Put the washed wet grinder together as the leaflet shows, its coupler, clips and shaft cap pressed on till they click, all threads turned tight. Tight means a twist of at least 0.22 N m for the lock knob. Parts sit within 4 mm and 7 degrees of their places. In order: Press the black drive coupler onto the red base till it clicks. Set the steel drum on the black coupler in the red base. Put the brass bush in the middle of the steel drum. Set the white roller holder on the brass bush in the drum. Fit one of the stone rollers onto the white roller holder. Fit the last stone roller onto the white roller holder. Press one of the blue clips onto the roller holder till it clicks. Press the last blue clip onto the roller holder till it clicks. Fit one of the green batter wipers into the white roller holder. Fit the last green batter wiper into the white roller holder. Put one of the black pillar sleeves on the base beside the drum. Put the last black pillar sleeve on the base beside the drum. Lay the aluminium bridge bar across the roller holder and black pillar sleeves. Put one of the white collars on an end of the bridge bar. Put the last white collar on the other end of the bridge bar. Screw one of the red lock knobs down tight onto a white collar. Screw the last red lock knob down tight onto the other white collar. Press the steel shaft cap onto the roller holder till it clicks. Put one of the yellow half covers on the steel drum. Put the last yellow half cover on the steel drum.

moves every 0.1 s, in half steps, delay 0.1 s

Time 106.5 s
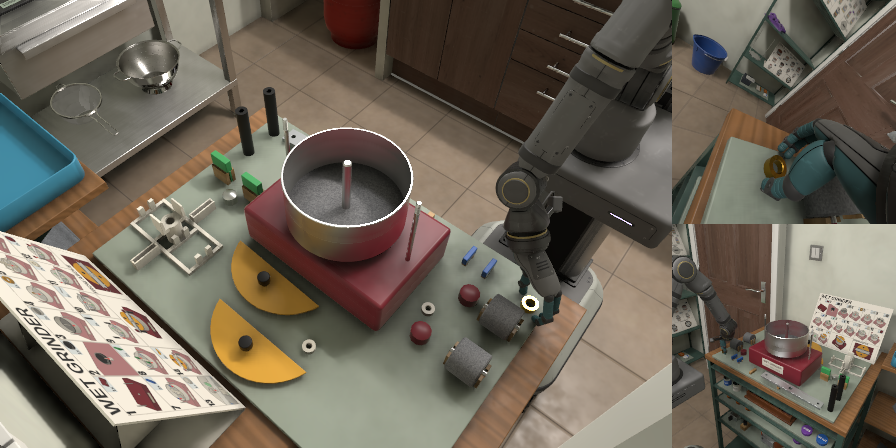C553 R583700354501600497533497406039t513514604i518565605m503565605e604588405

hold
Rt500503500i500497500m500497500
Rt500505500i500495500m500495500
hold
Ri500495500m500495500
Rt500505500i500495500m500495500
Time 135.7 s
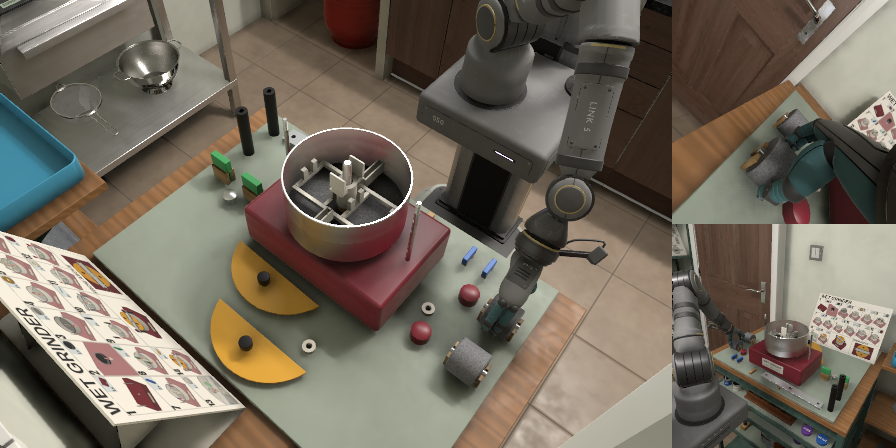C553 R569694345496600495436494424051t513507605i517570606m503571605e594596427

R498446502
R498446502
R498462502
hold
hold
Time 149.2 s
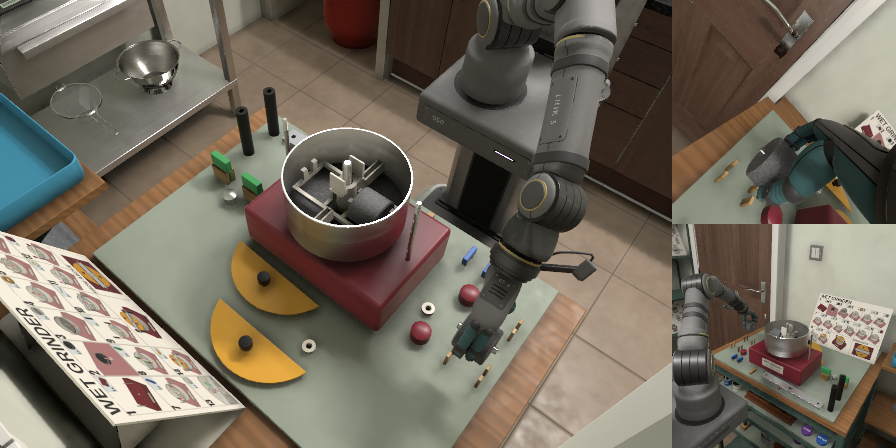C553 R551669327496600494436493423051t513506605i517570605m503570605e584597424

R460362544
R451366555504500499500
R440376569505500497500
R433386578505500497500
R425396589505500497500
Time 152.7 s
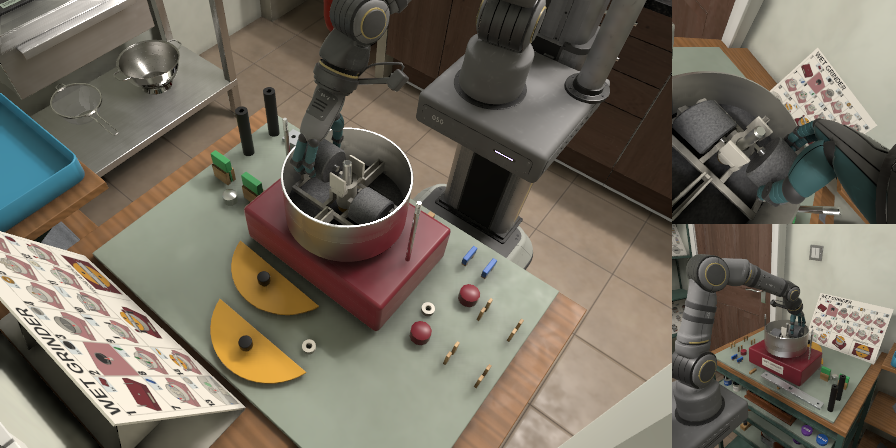C553 R496652391503600506436507423051t513506605i518570605m504570605e568580455

R502518502
R500524500
R500532500
R500540500
R500546502
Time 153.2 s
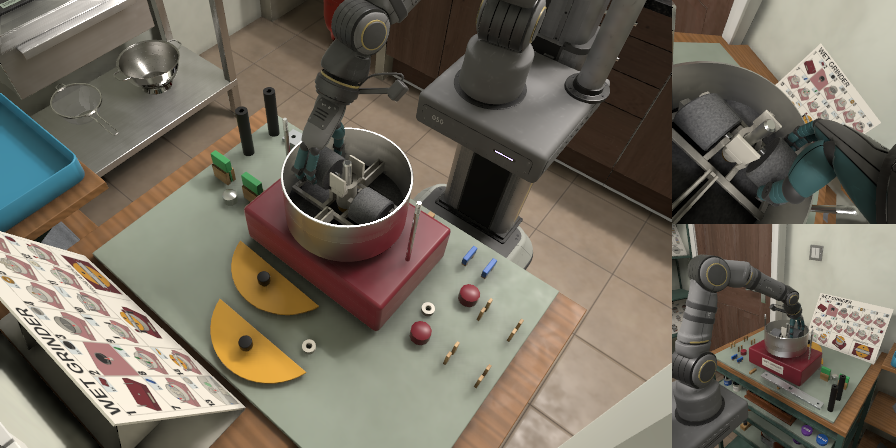C553 R496657391503600506436507424051t513506605i518570605m504570605e568580455

R500542502
R500532502
R500518500
hold
hold
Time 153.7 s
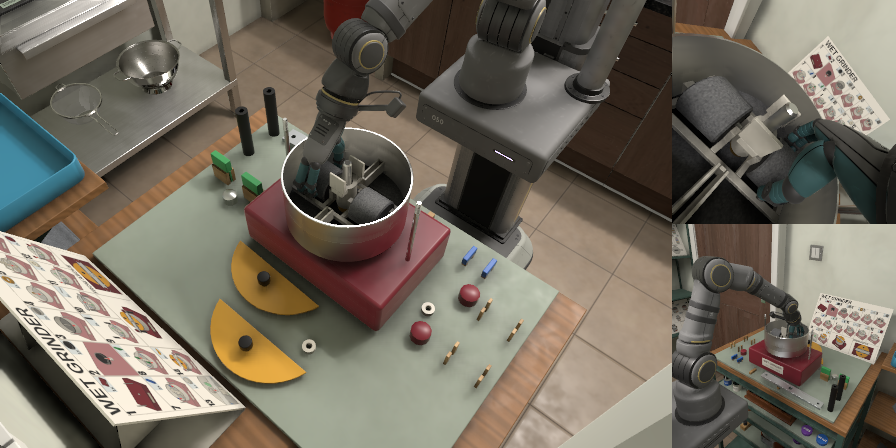C553 R496664391503600506436507424051t513506605i518570605m504570605e566582452

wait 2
R498500502t501527496i500483498m500490498
Rt500509500i500494500m500497500
Rt500499500i500501500m500501500
Rt500499500i500501500m500501500
R500500500t500499500i500502500m500502500
Rt500499500i500502500m500502500
Rt500495500i500506500m500505500
Rt500491499i500512499m500512499
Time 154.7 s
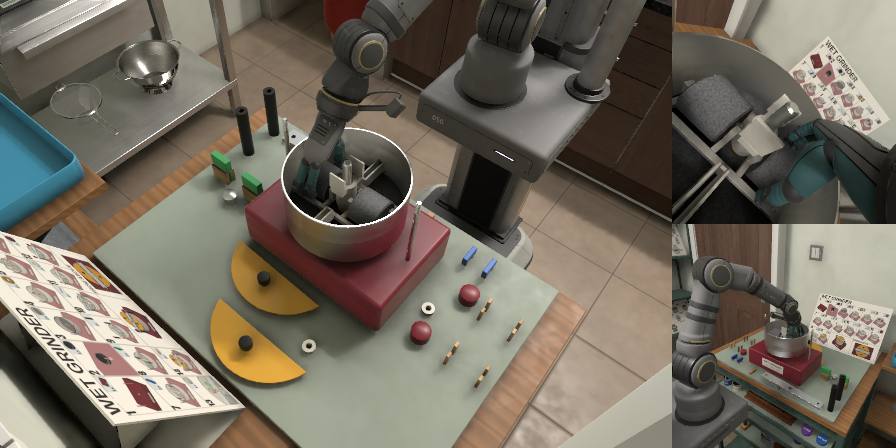C553 R496664391503600506436507424057t513503605i518572605m504572605e566582452

Rt500494500i500510500m500514500
Ri500505500m500512499
Rm500502500
R498492500t500501500i500498500m500497500
R498480500m500495500
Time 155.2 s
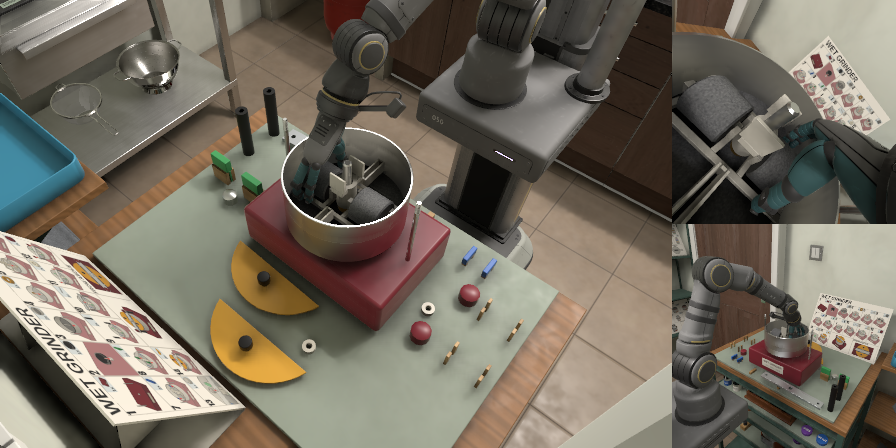C553 R496664391503600506436507424077t513496604i518583605m504587605e566582452

R498460500t500501500
R500440500
R500422500
R500416500
R498422502
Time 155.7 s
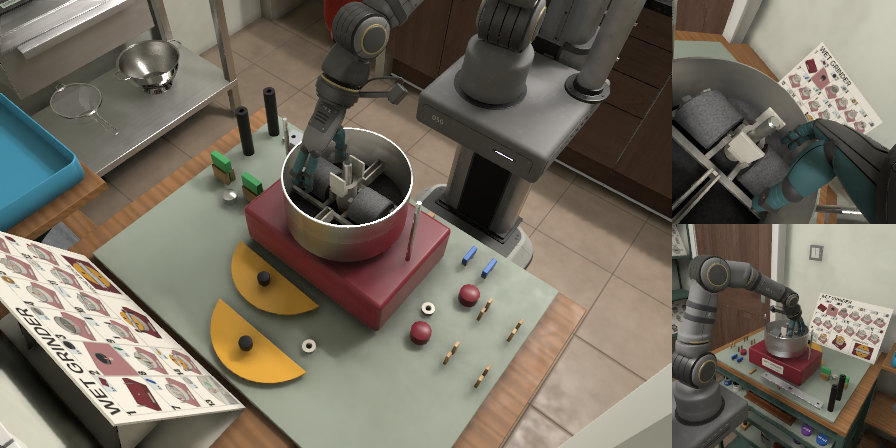C553 R496656391503600506436507424072t513497604i518581605m504582605e568580455

R498438502
R498460500
hold
hold
hold
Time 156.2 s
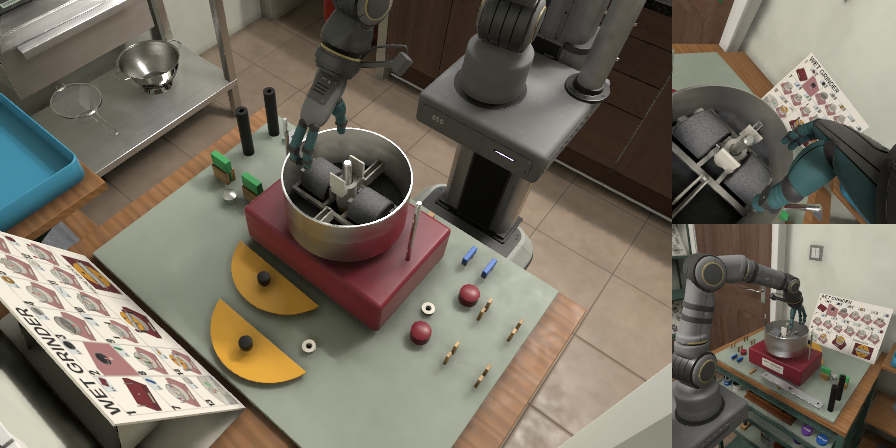C553 R496645391503600506436507424072t513497604i518581605m504582605e570579457

hold
hold
Rt500499500i499502500m500495500
Rt500497500i497504500m500478494
Rt500495499i496506499m501460476
Rt500494499i496505499m501462462
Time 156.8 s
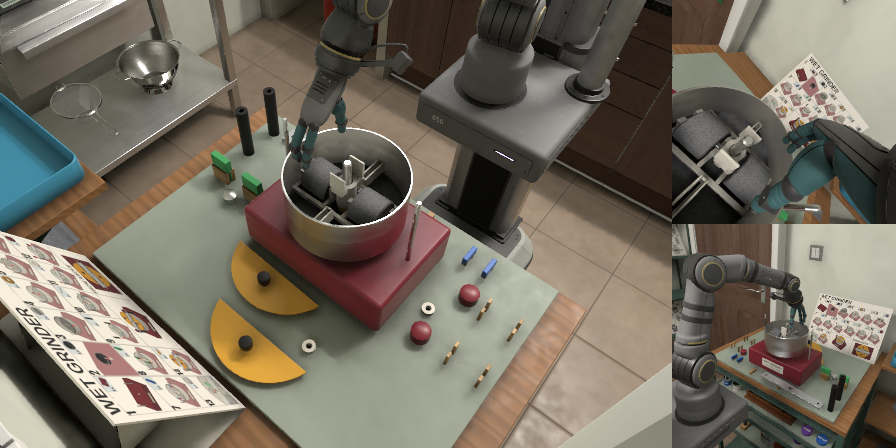C553 R496644391503600506436507424069t513495604i516585605m503568602e570579457

hold
hold
Rm500498494
Rm500499495
B499500500
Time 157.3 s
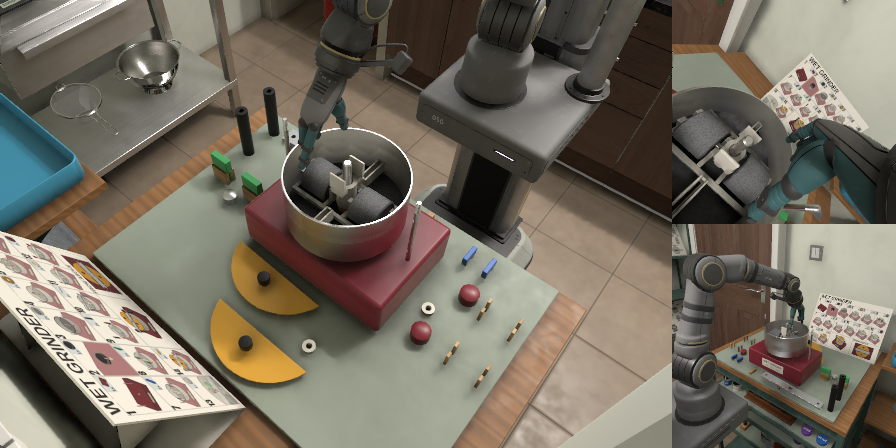C553 R496644391503600506436507424061t512490603i513589604m505537566e570579457

B490499500
B475499500
B461498500
B455498500
B458498500
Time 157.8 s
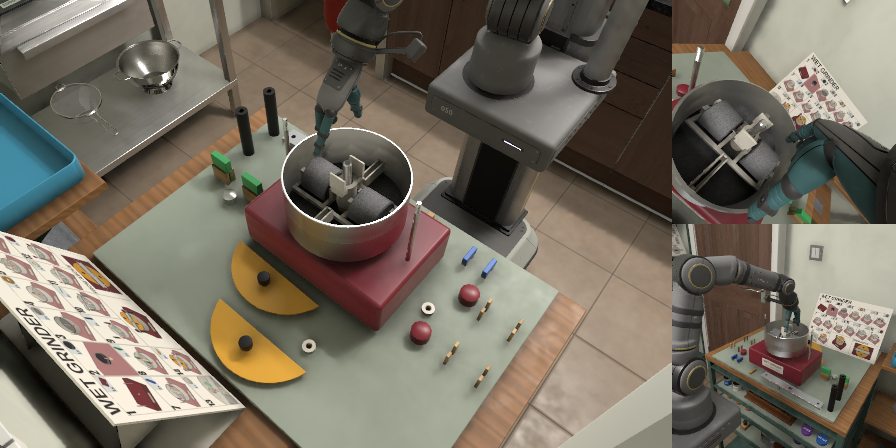C553 R504644401503600506436507424060t512490603i513589604m505536562e575579465

R498500500 B470499500
B486499500
hold
hold
hold
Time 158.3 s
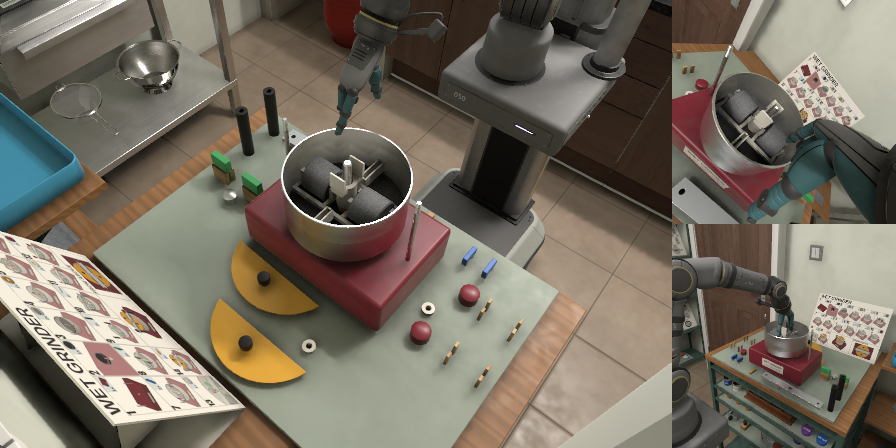C553 R510644409503600506436507424060t512490603i513589604m505536562e583579475

hold
hold
hold
R511494494
R527488486t500502501i499498501
R553488472498500500500t500508501i499492501
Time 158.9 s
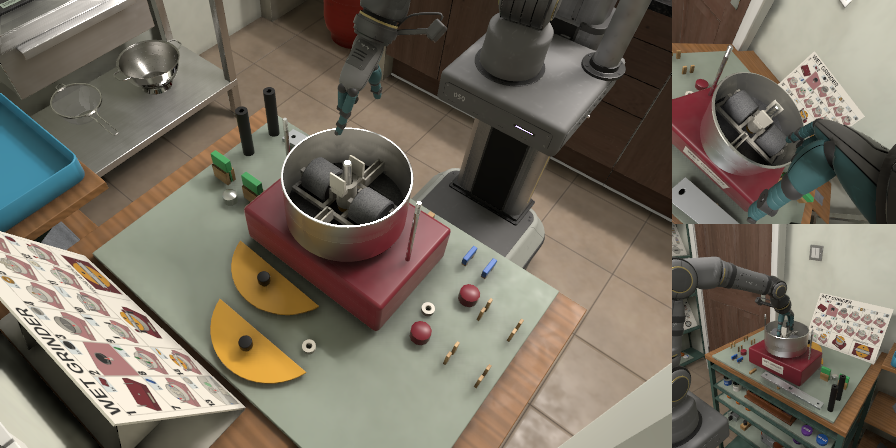C553 R510644409503600506435507424060t512490603i513589604m505536562e583579475

R577492460496500497500t500511501i499488501
R600500447493500495500t500512501i500488500
R611508439491500494500
R616516436487502492500t500506499i500493499
R616526432485502492500t500503498
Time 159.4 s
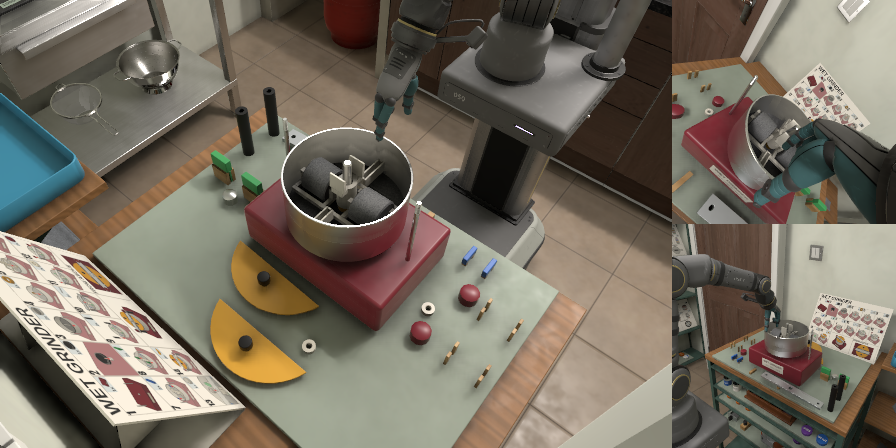C553 R526643400505600503435505424039t513503606i512573605m505536562e588578479

R611544431482500489500t500503499i500499500
R601560429480500489500t500508500i501488499m500500499
R588580433480500487500t500501500i500499500m501500500
R579596440480500487500t500506500i500494500
R570606446482500489500t500500499i500505501
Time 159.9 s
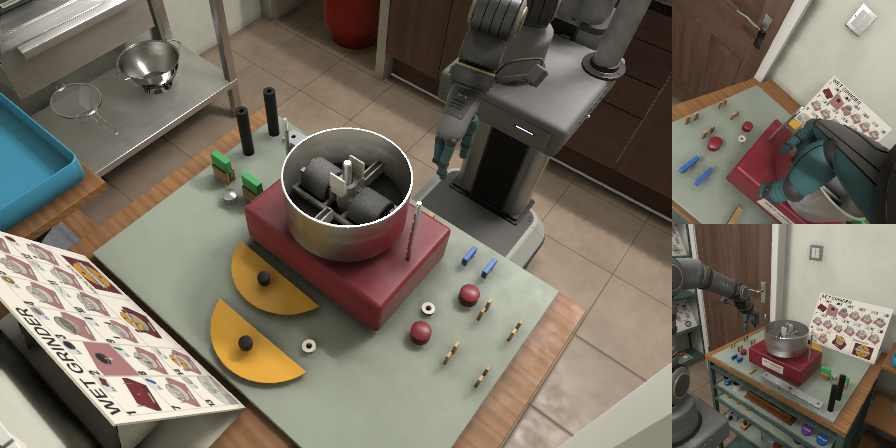C553 R547652386511599491435501424028t513510605i513564605m505536562e590578477

R567614452483500491500t500501500
R564618458487500494500t500499500i500504500
R561620461489500494500
R554614466
R545606473
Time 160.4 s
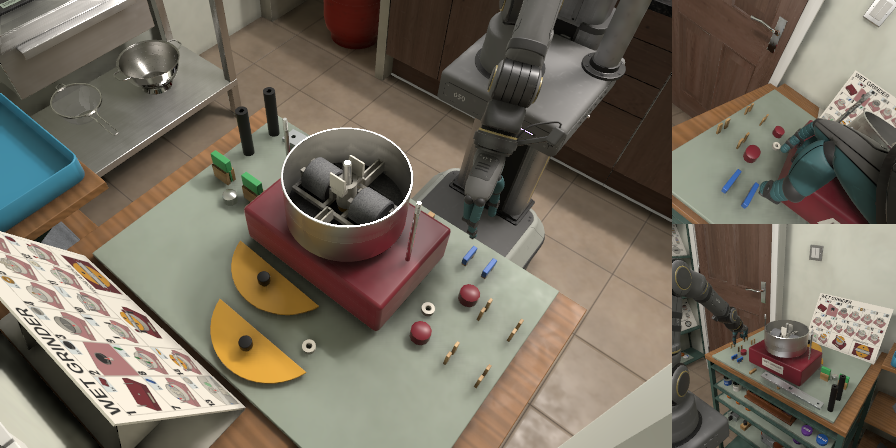C553 R563677374518596480435496424030t513510604i513569605m506536562e591584459

R531584481
R518564489
R507536495
hold
R500506500
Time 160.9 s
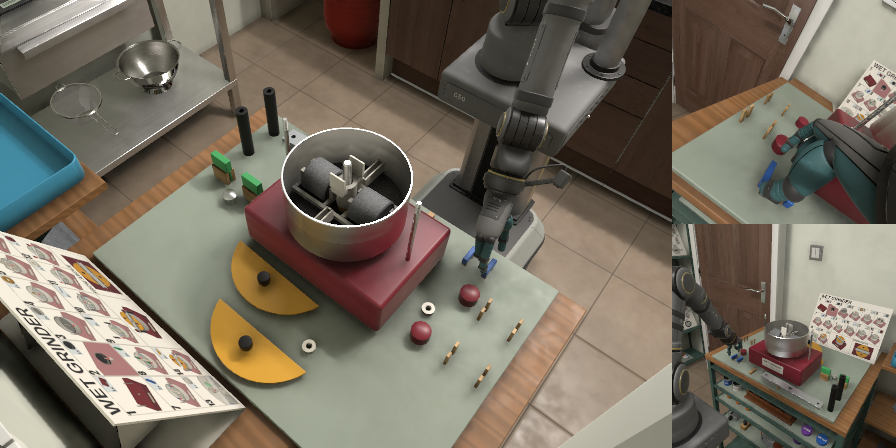C553 R568692371518596479435496424030t513510604i513569605m506536562e593590450

hold
hold
hold
R496512499
R496524499
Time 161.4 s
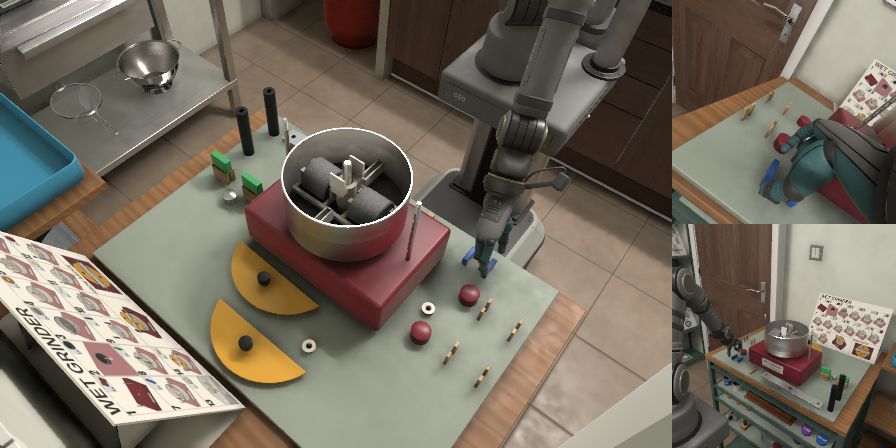C553 R568693371518596479435496424030t513510604i513569605m506536562e593590450

R496530499
R498526500
hold
R498508500
hold
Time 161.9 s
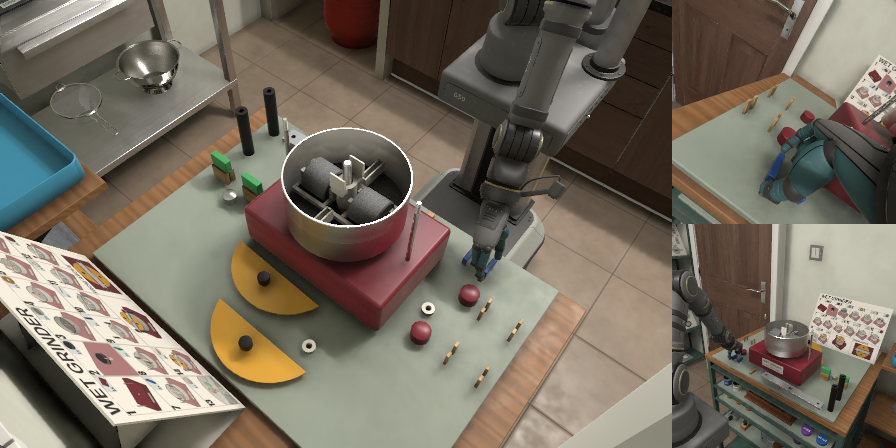C553 R568697371518596479435496424030t513510604i513569605m506536562e592592447

Rt500503500i500497500
Rt500506500i500495500
Ri500495500
Rt500505500i500495500
Rt500504500i500495500
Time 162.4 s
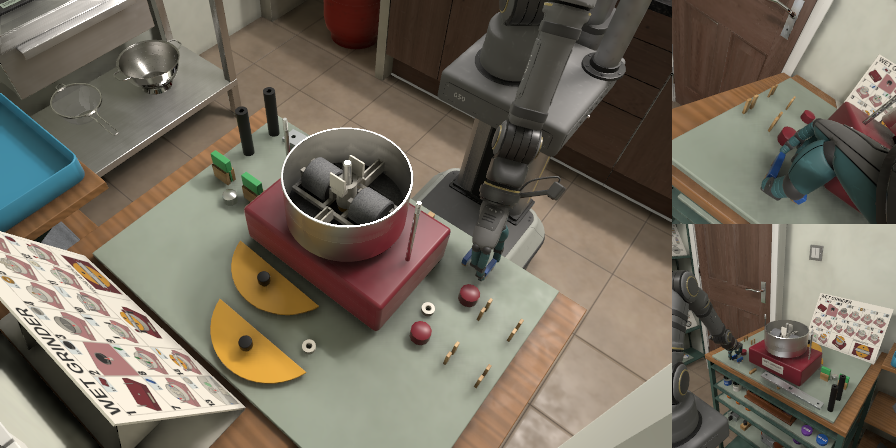C553 R568698371518596479435496424022t513515604i513564605m506536562e592593447

Rt500504500i500495500
Rt500502500
Rt501511498i502489498m500500498
Rt502519495i503481495m500500497
Rt502522494i503479494
Rt501523494i502478493m500500497
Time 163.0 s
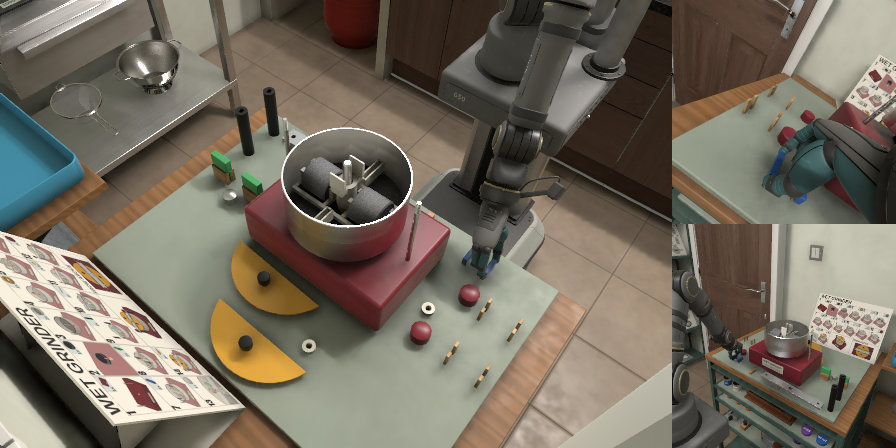C553 R568698371518596479435496424018t513518604i514561606m506537560e592593447

R500494502m500500497
R500486502t502522494
R498474500m500500497
R498466500
R498464500
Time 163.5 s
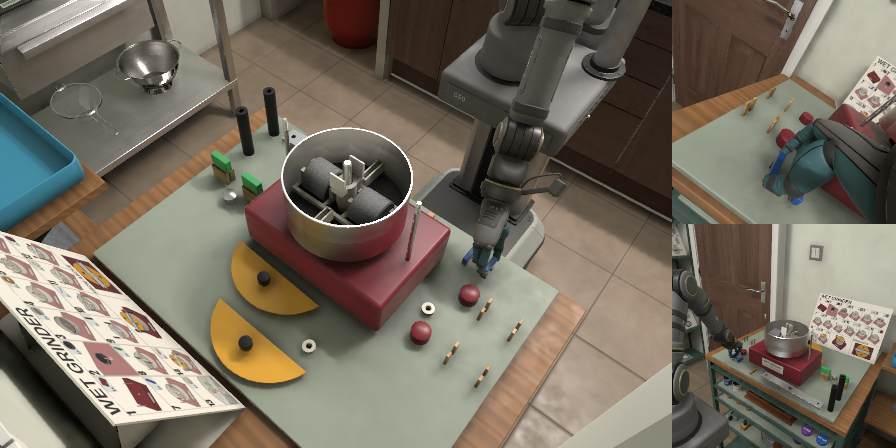C553 R568695371518596479435496424018t513518604i512560605m506537556e592591448

R500466502m500500498
R500476500
hold
R498494500m500501499
hold
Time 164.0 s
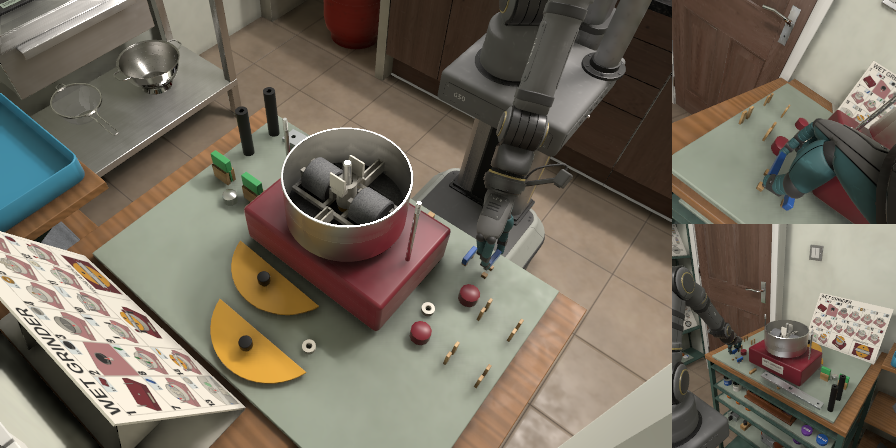C553 R568690371518596479435496424018t513518604i512560605m506537554e593589451

hold
hold
R498482502
R496462501
R489432504
R481408507
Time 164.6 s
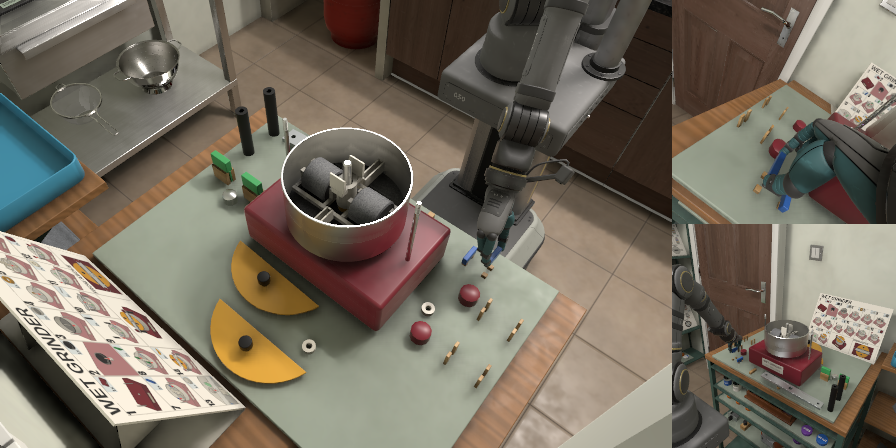C553 R567685371518596479435496424019t513518604i512560605m506538553e593587454

R464388512
R446378518
R427380523
R415384525500498500500
R401392520t501522493m500500499
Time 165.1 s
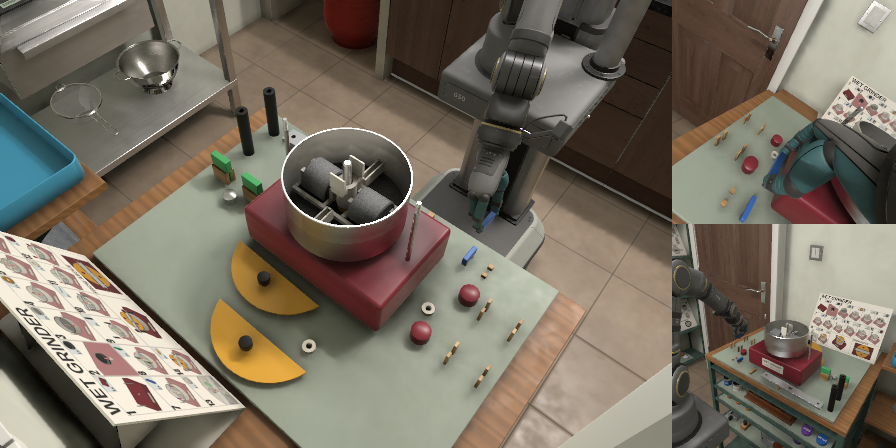C553 R558665374518596479435496424019t513518605i512560605m506538553e590581466

R394400515500496500500
R386408506500496500500
R381420495500496500500
R381444483
R387472473498498500500
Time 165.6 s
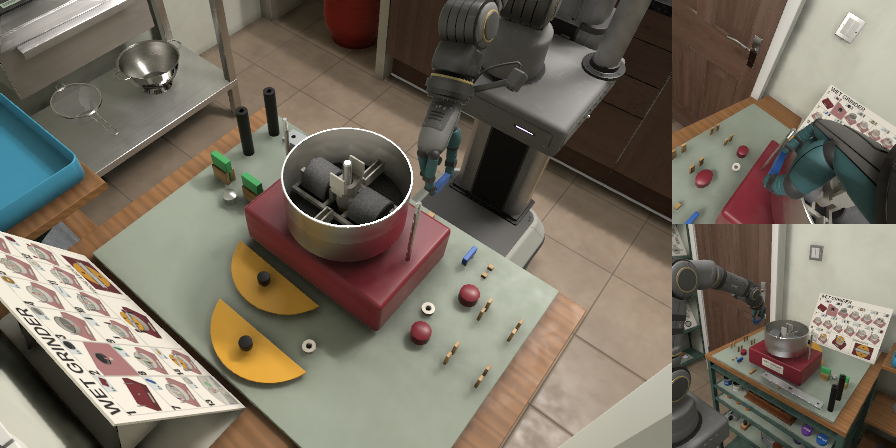C553 R537646375518596480437496423018t513518604i512560605m506538552e584580471

R405512472
R429544476
R458558485
R479554493500500500500
R490534496
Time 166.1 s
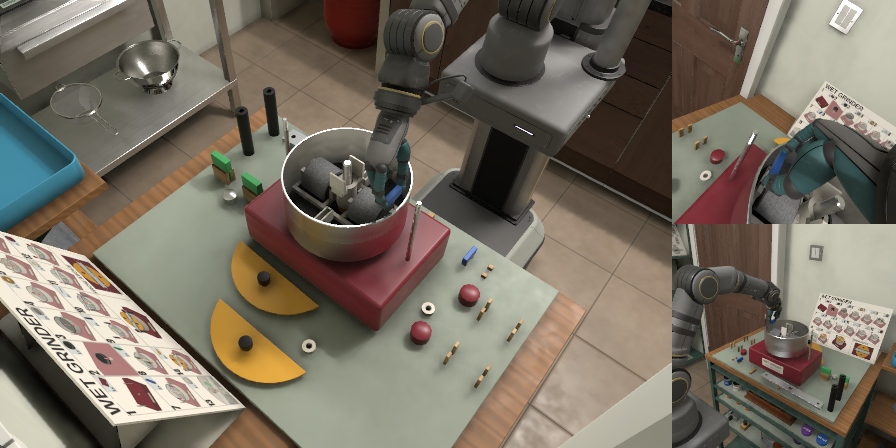C553 R521651371519596479437496422018t513518604i512560605m506538552e573587462

R496518499
hold
hold
hold
R502506502
R502512502
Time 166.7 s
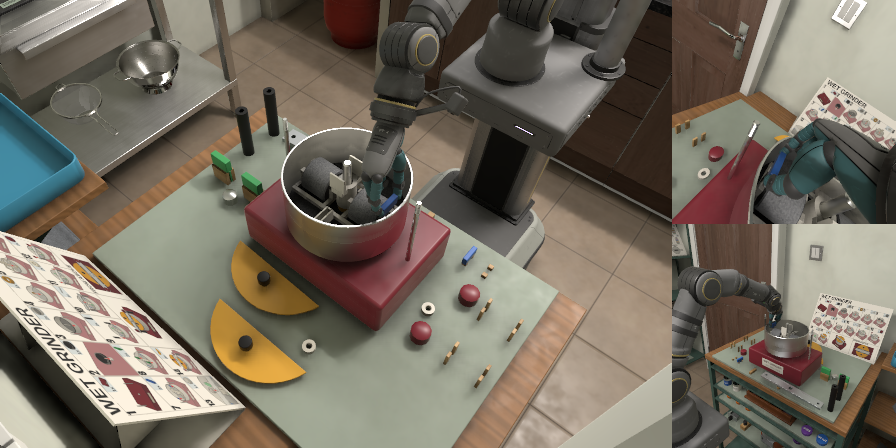C553 R520653371519596480437496422018t513518604i512560605m506538552e572588461

R501518504
R500520502
R500522502t500522494i504478493
R498522502
R498522502
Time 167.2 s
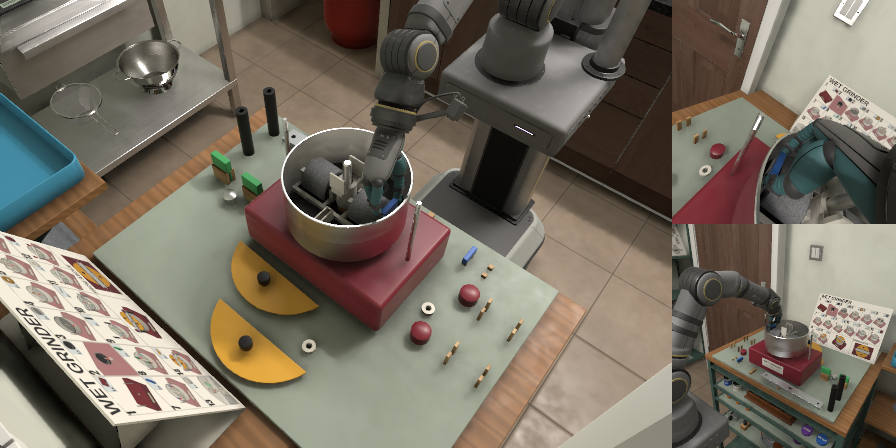C553 R521657371519596479437496422018t512518604i512560605m506538552e572588461

R498522502
R498522502
R498524502
R498524502
R500520502
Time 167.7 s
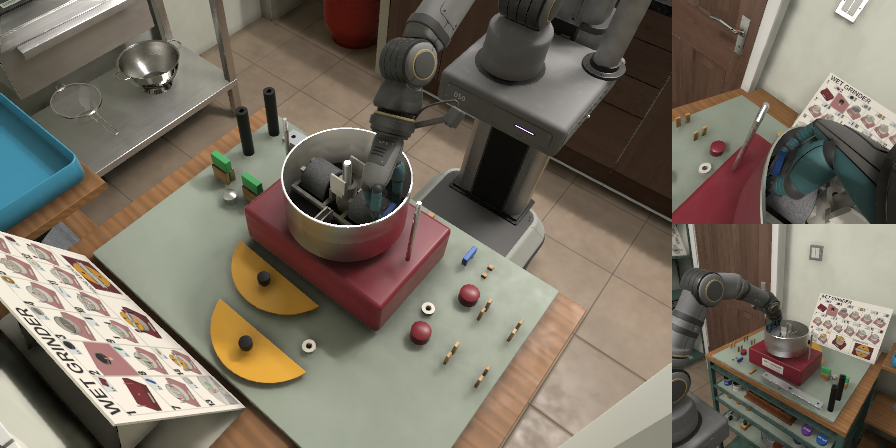C553 R521660371519596479437495422018t512518604i514560605m506538552e570589460

R500512500
R500504500
R500498500t502522494
R500494500500502500500
R500494500
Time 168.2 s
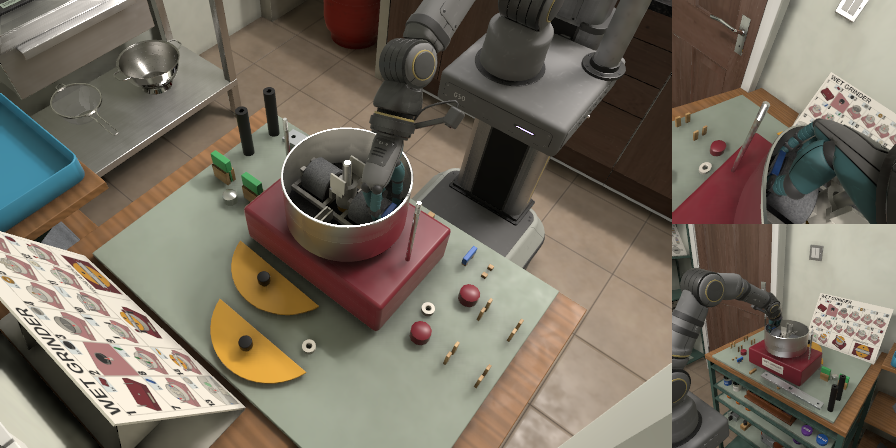C553 R521660371519596479437496422018t512518604i514560605m506538552e571589461

hold
hold
hold
hold
R498492500t503518496i501482496
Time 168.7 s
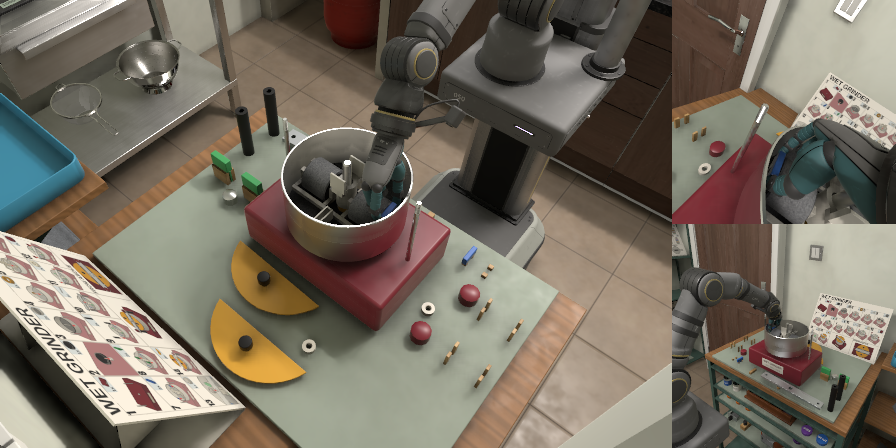C553 R521659371518596479436495423019t512518604i513560605m506538552e571588461

R498488500t503515497i501485497
R500488500t503513497i501487497
Rt503512498i502489498
Rt503511498i501490498
R500496500t503510499i501491498
Rt503509498
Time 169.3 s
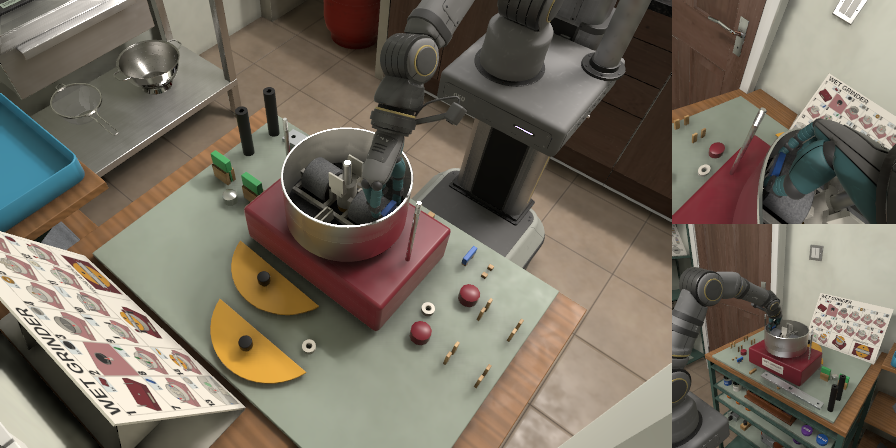C553 R521658371519596479436495423020t511517605i512561606m506538552e572588461

Ri501492498
R500500500t504519495i502482495m500500502
R500502502t506533488i505469487
R500504502t503517496i502484496m500500501
Rt500499500i500501500m500500499
Rt500498500i500502500
Rt500497500i500502500
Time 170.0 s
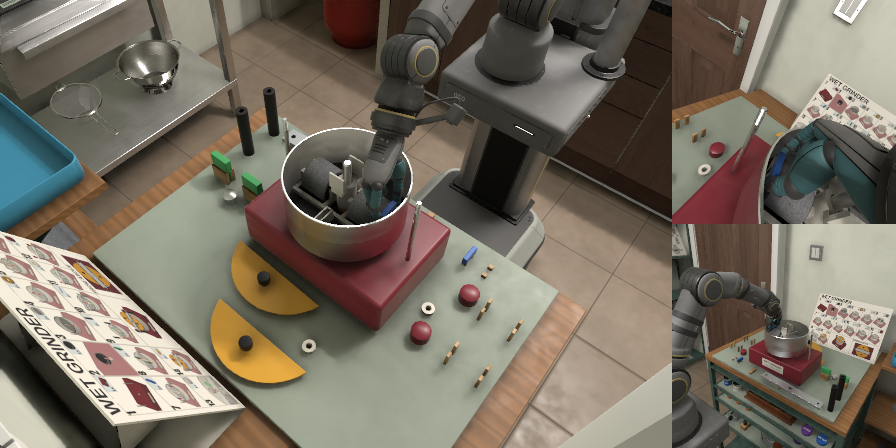C553 R521658371518596479436495423021t511516604i512561605m506538553e571588461

Rt500498500i500502500
Rt500497500i500503500
Rt500497500i500503500
Rt501498500m500499504
Rm500500505
Rm499500506
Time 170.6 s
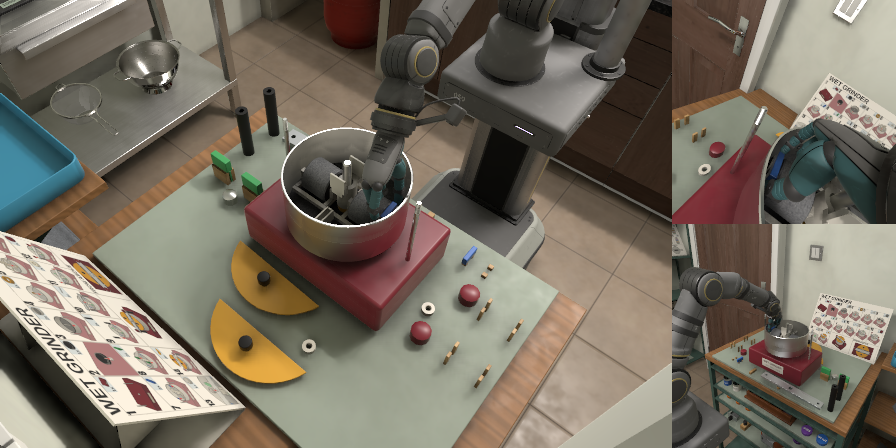C553 R521658371518596479436495423026t511512604i512566605m506537553e571588461

R500494500m499500505
R500488500m500500504
R498472500m500500503
R498454500m500500502
R503442505t501497500i501503500
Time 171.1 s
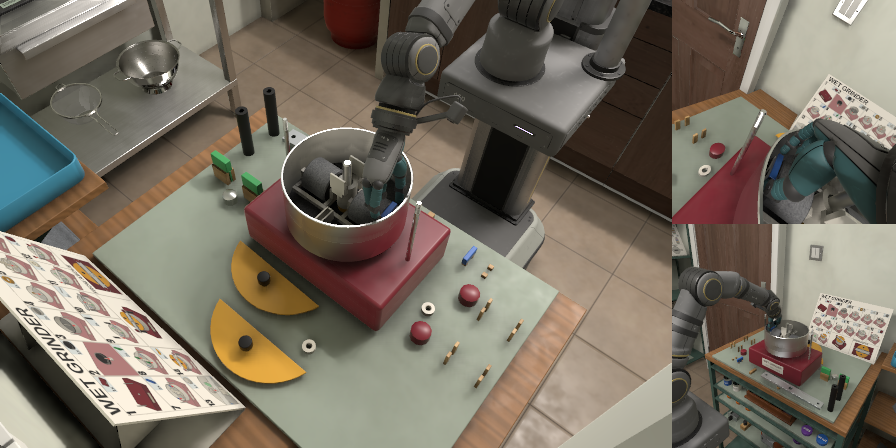C553 R521656371518596479436495423027t512512604i512566605m505537561e572587461

R516440511
R541452523
R569470536i500501500
R594496544
R613522543
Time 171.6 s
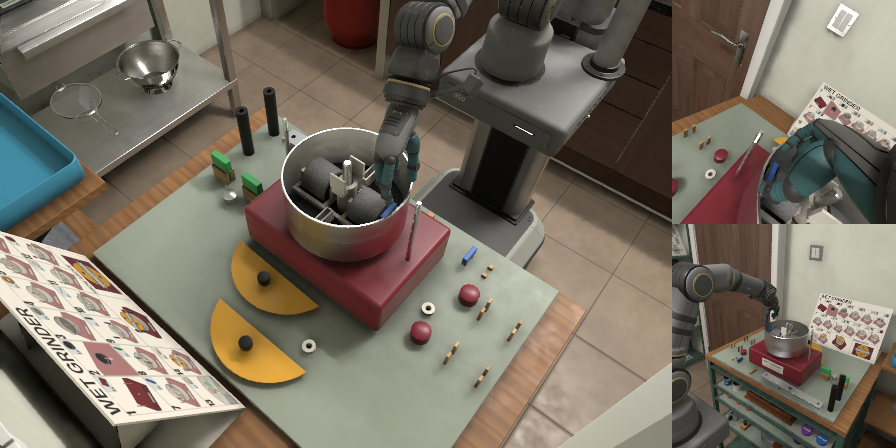C553 R528647375518596479436495423031t513510604i513569605m505537562e580582468

R618548533504500501500
R616568519505500505500
R607586505512500512500
R592600493519502521500
R575612486526502529500
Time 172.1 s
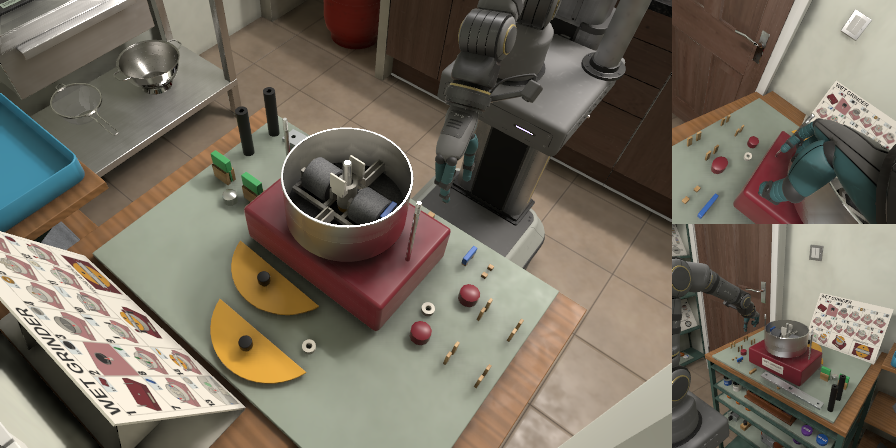C553 R549656380516597481436495423031t513510604i513569605m505537562e588579473

R559622483530502537500e581536404
R541622484528502539500
R526616488523502534500
R515600492516502527500
R507580497512500516500
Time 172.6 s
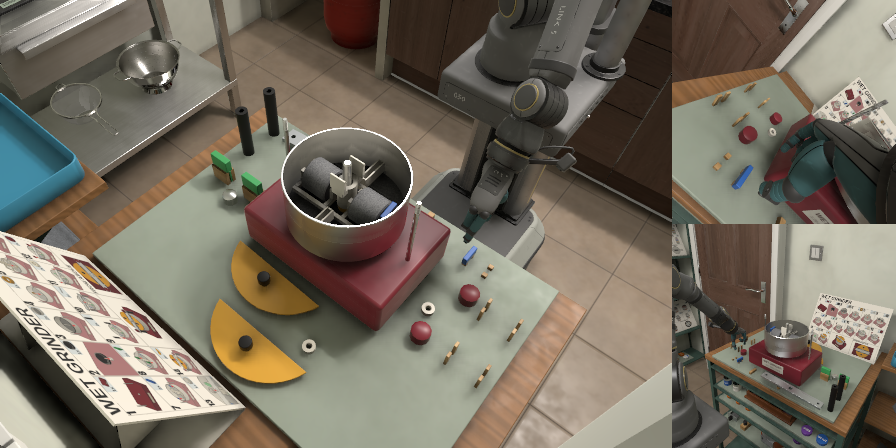C553 R560681377494600500436496424031t513509604i513569605m505537562e601586456

R502554498507500509500
R500530500
hold
hold
hold
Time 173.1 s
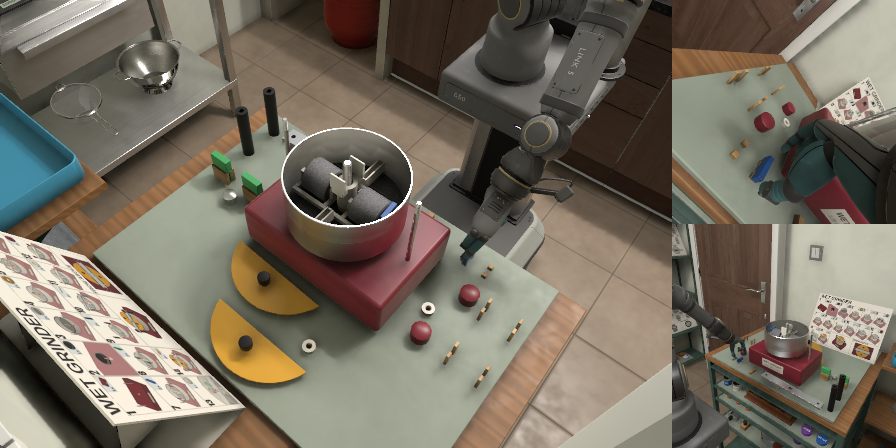C553 R561692377487599506436496424031t513509604i513569605m505537562e609594448

hold
R496512499500502500500
R496526499
R496532497
R496530499
hold
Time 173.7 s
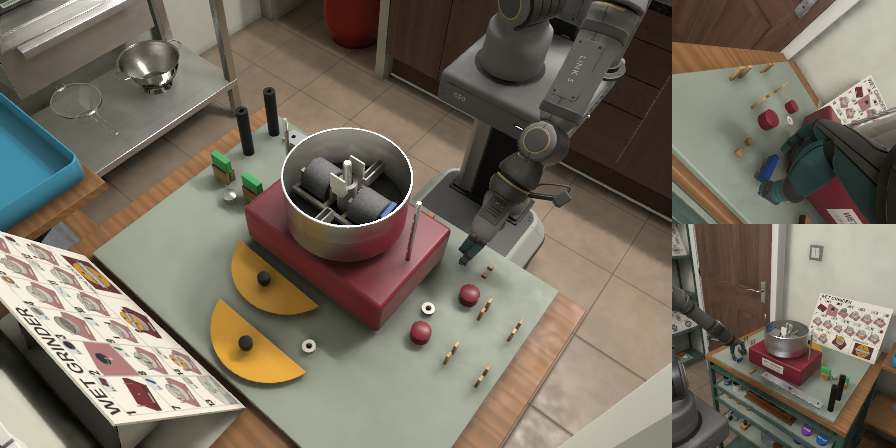C553 R561696377487599506435496424031t513509604i513569605m505537562e611597445

hold
hold
Rt500504500i500497500
Rt500506500i500495500
Ri500495500
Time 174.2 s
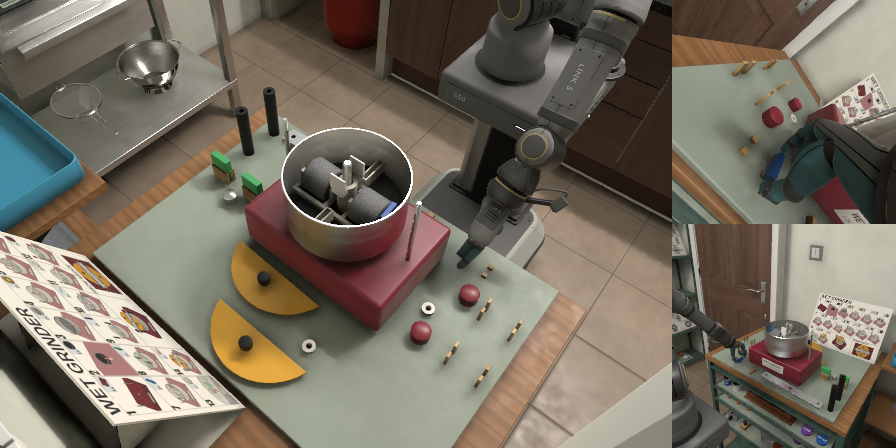C553 R560698377487599506435496424029t513511604i513567605m505537562e612598444

Rt500504500i500495500
R500500500t500504500i500495500
Ri500495500
Rt500499500i500499500
Rt500507499i500492499m500500499
Rt501516497i502485496m500500497
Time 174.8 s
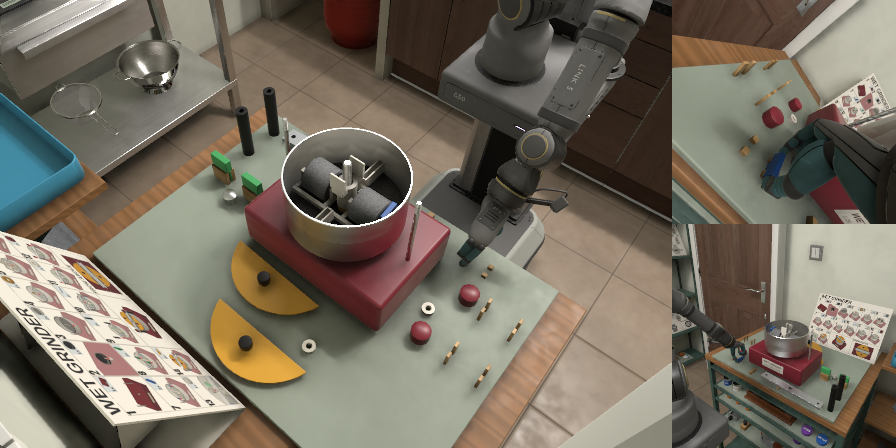C553 R561698377487599506435496424021t513515604i513561605m505537562e612598444

Rt502522495i503479494
R498498502m500500497
R498494502t502523494i502479494m500500497
R498486500
R498476500t502522494m500500497
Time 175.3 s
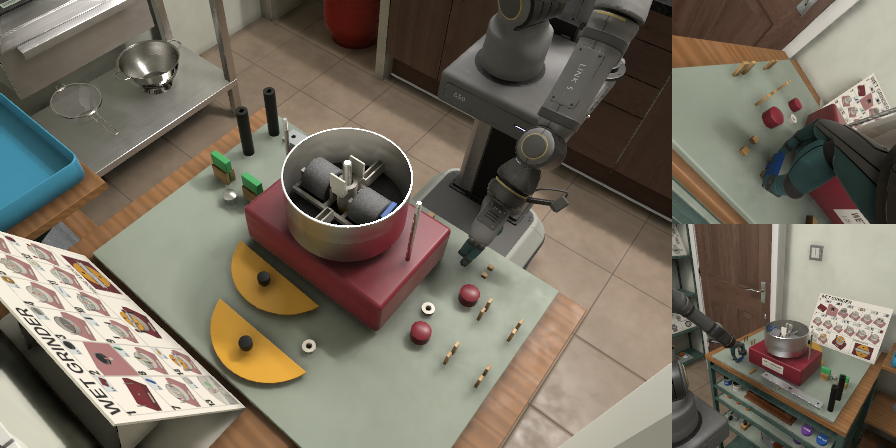C553 R561697377487599506435496424019t513517604i513560605m505537558e612598444

R498468500
R498464502
R498466502m500500498
R498476502
hold
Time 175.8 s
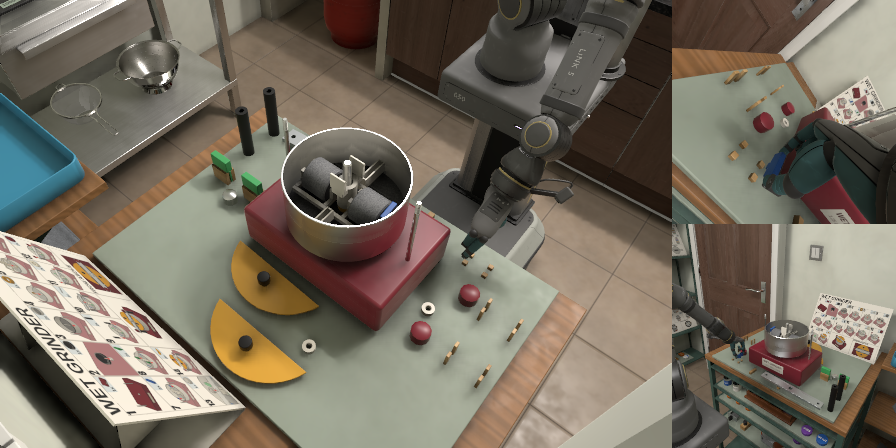C553 R560691377487599506435496424018t513518604i512560605m505537554e609593448

R498494500m500501498
hold
hold
hold
R498484502
R498464502
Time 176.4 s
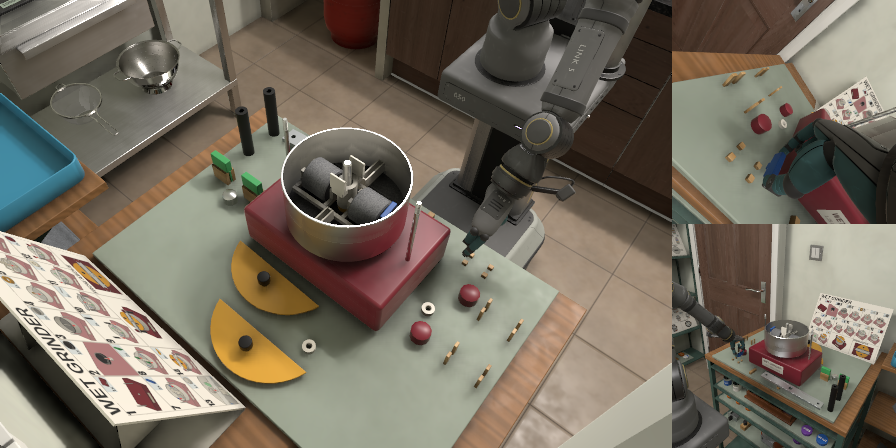C553 R560690377487599506435496424019t513518604i512560605m505538552e608593448

R491434505
R485410508500502500500
R471390514
R460378522
R445376529
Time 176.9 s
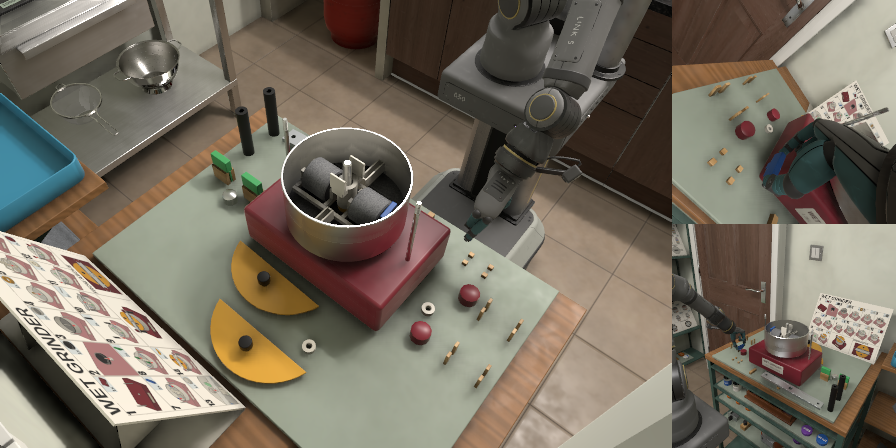C553 R559677378487599506435495424019t513518604i512560605m505538552e603586456

R433378536
R420388542
R411396546
R401408551500502500500
R394422554
